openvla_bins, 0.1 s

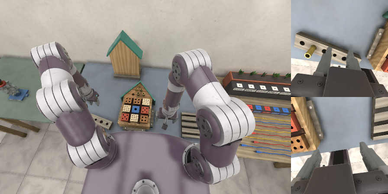R 121 140 820, 0 49 87, 99 10 -5, 94. L -338 41 885, 0 48 87, 99 10 -6, 37. Base. Camera 1761, 0 -49 -87

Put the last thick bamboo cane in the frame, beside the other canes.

128 128 128 128 128 128 254 110 134 126 128 128 128 99 128 128 128
